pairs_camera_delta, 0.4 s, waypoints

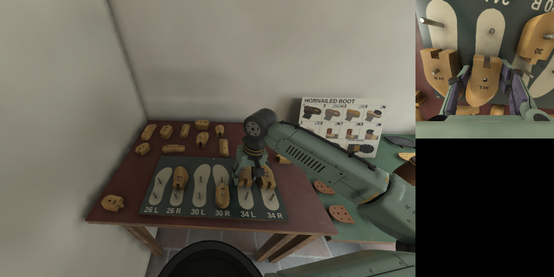R 141 147 541, 0 76 65, -100 5 -6, 58. Base. Camera 1352, 0 -76 -65

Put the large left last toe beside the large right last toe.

position x=+0 y=+10 z=+9 rotation rx=+0.2 ry=-0.1 rz=+0.0 grip=-9 | base forward=+0 left=+0 turn_left=+0.0
